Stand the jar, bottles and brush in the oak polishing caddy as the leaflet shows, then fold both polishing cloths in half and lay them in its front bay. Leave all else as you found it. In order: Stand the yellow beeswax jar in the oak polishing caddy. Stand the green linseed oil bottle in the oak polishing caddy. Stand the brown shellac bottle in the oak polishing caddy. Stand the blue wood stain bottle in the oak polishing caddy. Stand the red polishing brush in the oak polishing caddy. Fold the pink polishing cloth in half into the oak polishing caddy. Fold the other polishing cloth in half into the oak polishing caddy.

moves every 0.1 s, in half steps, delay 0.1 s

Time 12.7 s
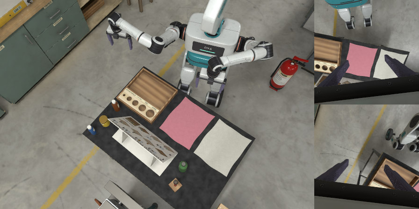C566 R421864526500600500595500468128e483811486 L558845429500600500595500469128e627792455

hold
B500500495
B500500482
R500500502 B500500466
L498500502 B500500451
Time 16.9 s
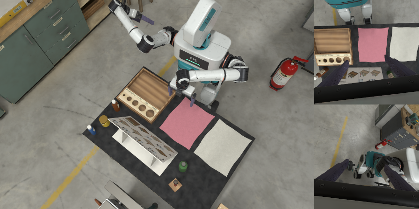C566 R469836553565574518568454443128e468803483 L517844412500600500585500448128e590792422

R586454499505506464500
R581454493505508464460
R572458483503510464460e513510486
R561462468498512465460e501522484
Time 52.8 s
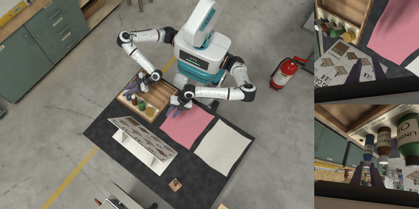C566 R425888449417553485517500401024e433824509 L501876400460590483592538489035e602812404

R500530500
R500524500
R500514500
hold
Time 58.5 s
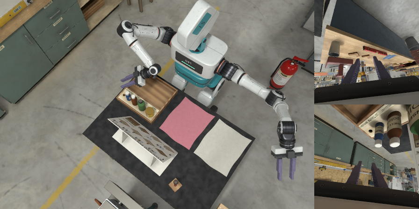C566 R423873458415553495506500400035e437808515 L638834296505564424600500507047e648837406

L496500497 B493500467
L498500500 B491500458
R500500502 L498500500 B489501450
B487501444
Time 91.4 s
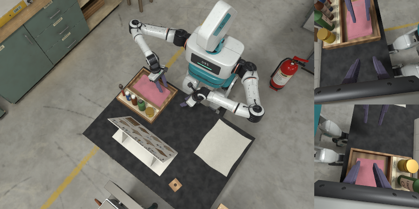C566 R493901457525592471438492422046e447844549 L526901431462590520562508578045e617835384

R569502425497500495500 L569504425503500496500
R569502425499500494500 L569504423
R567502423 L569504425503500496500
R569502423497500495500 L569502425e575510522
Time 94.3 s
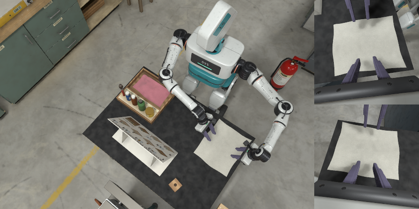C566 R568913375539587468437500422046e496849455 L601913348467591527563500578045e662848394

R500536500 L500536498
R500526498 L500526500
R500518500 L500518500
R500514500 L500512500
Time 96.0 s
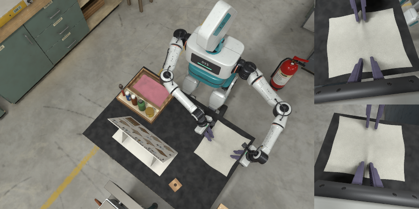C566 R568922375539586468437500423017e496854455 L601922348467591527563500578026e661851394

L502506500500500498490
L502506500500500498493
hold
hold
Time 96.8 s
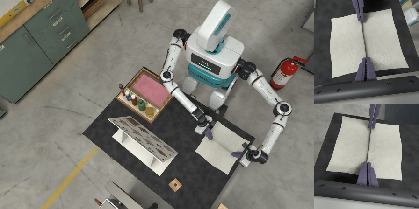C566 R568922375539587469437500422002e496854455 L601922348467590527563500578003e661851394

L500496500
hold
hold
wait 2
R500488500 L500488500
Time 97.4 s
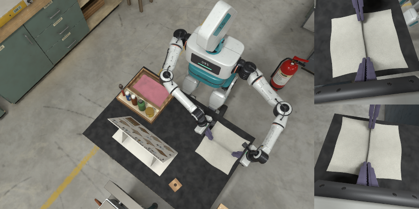C566 R568921375539586468437500423002e496853455 L601922348467591527563500578002e661851394

R500472500 L500472500
R500448500 L500446500
R500426500 L500426500
R500410500 L500412500
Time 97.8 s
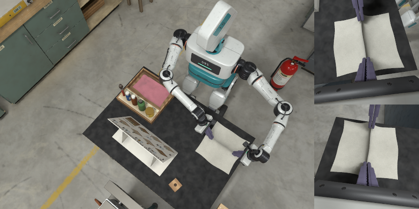C566 R568915375539586468437500423002e496850455 L601915348467591527563500578002e662849394

R500402500 L500404502e496470499
R498400500 L498400502e492466499
R495402505 L493402505
R481408515 L479408514
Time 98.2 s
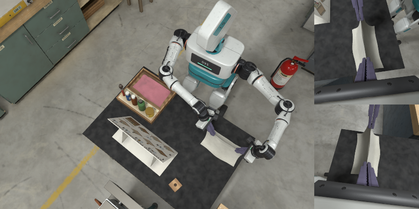C566 R568894375539586468437500423002e496839456 L601894348467591526563500578002e661843394

R463416524 L463416524
R442438536 L442436536
R429460546 L428460548
R422480551 L421480553
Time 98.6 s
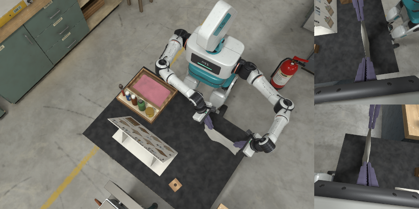C566 R560876380539586468437500423002e489830460 L593876353467591526563500578002e658838393

R419494554502498500500e423496553 L417492554e483488495
R417500556 L417500556e477484492
R415502555 L417500556
R417502556 L417500556
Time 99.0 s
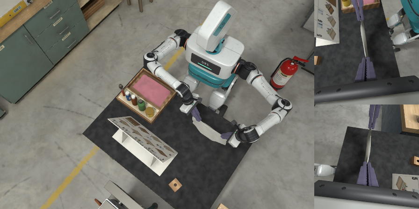C566 R542873392539586468437500422002e471829473 L575873366468591526563500578002e653835391

R417502556 L417500556502498500500
R417502556 L417500554
R417502556 L417500554
R417500554 L417500556500500502500
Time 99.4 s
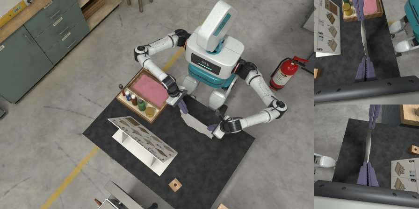C566 R523873405539586468437500422002e457832488 L556873378468591527562499578002e644833388

R417500554 L417500556e447480492
R417502556 L419498554
R418500556e474508573 L419498554
R417500554502498500500 L417500554
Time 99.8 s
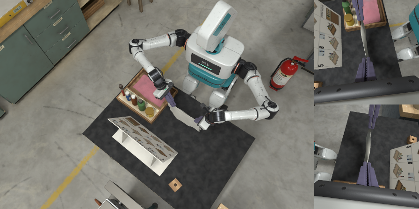C566 R505873417539586468437500422002e449836504 L538873391468591526562499578002e632829386

R417500554 L417500554
R417502556 L417500556
R417500556 L417500556500498502500
R417500554 L417500554e424482516
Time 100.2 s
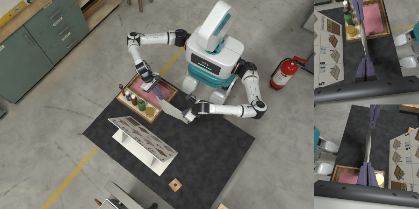C566 R486873430539586469438500422002e445839520 L519873404468591527562499578002e615827387

R417500554 L417500554
R417500556 L417498554
R417500554 L419500554
R419502552 L421500553
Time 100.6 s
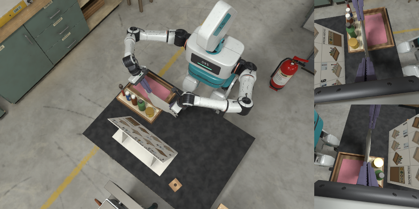C566 R467873442540586469438500422002e444842533 L501873416467591526562499579002e597824392

R424502549 L424500549
R435500543e504500525 L433500543
R444500537e504496521 L444500537
R451500532 L453500532
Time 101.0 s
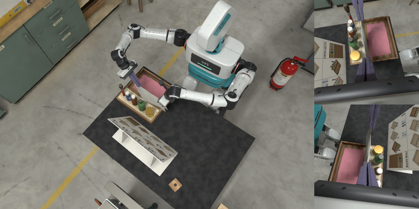C566 R451873454540586469438500422002e445843541 L484873427467591526562499579002e580823400

R456500529 L456500529
R463502526 L461500523
R469506523 L468504520
R477518516 L477518516
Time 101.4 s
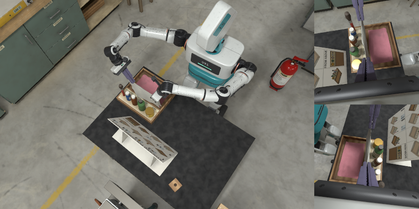C566 R441873460540586469438500422002e445843543 L474873434467591526562500578002e570824408

R485532514 L487532514
R499542514500500502500 L499540514
R511544518 L511544518e513504484
R521548528495500503500 L522548526495500503500e522498480
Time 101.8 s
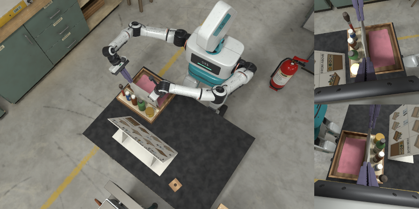C566 R438880464539587469438500422002e446845547 L471880438467591526562500579002e567827409

R530552536493500505500 L530552536493500505500
R533552543493500505500 L535552543493500505500
R534552545493500505500 L535552543495500505500
R534554545495500503500 L535554543495500505500
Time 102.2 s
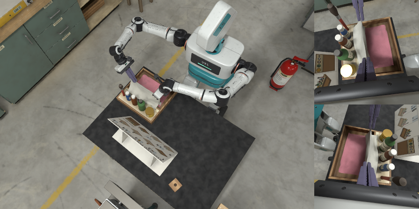C566 R444891471536587465438494422002e451849561 L477891445464591522562505579002e572826405

R532554545495498503500 L534554545495500505500
R532552545493498505500 L534552545493500503500
R534552545493500505500 L534552545493500503500
R535552543493500505500 L535552543493500505500
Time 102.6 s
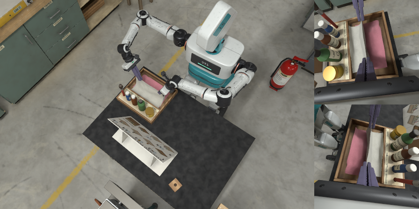C566 R452903481533586461439488422002e460849576 L485903455460590518561511578002e574825405

R531550540495500503500 L533550541495500505500
R522538533498500502500e532500534 L525538531
R514524521498500502500 L515524519498500502500
R506512509 L508512510
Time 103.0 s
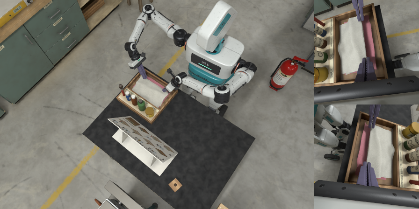C566 R459914490530585458439484422002e470848586 L492913464457589515561516578002e571822408

hold
R500500500
hold
R500500500500500500520 L500500500500500498519
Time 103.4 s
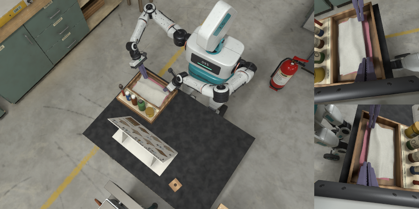C566 R460915491530585457439483423002e471848587 L493915465457589514561517578002e570822409

hold
hold
hold
hold
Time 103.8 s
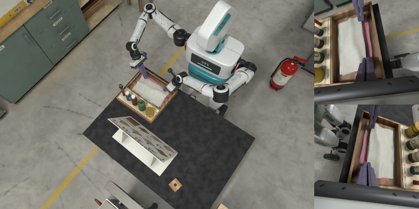C566 R460915491530585457439483423002e471848587 L493915465457589514561517578002e570822409

hold
hold
hold
R500496500 L500498500
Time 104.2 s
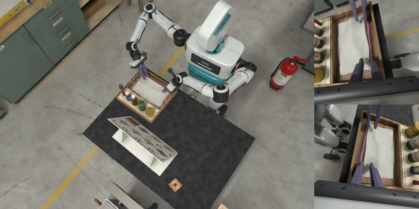C566 R460915491530585457439483423022e471848587 L493915465458589514561517578021e570822409

R500486500 L500488500
R500474500502500498500 L500472500502500498500
R500450500505500497500 L500450500505500497500
R498428498505500495538 L498430498505500497538
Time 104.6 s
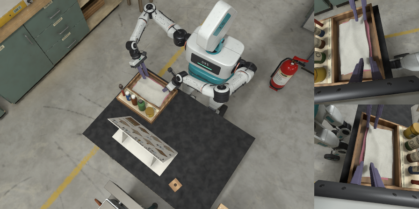C566 R460912491530586458439484423022e471848587 L493912465458590515561516578021e571821408

R500416500507500493500 L500416498507500493500
R502412500512498492500 L500410500512500492500
R500412498512498490500 L498412500512500492500
R498420498510500490500 L498420500512500492500
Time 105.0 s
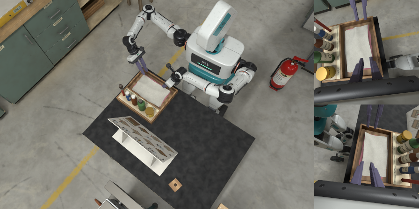C566 R459894491534586463438491422026e467848584 L493894465462590520561508579021e576818406

R500442500507500493500 L500440500509500494500
R500464500507500495500 L500464500505500495500
R500482500 L500484500
hold
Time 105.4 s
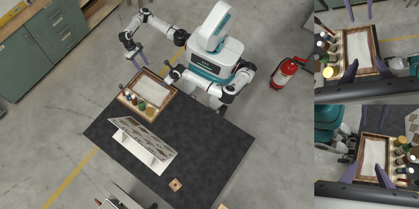C566 R459880491539587469438500422060e461848577 L493880465466591526561500579059e578817405

hold
hold
hold
hold
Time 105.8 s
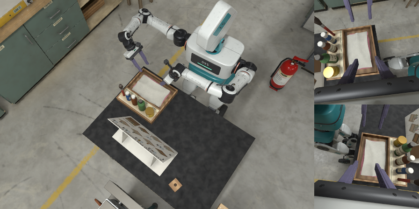C566 R459880491539587469438500421060e461848576 L493880465467591526561500579059e578816405

hold
hold
hold
hold
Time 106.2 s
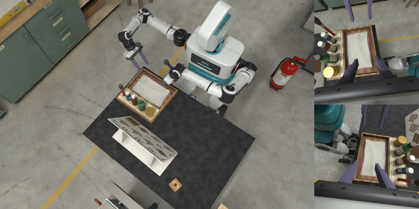C566 R459880491539587469438500421060e461848576 L493880465467591526561500579059e578816405

done
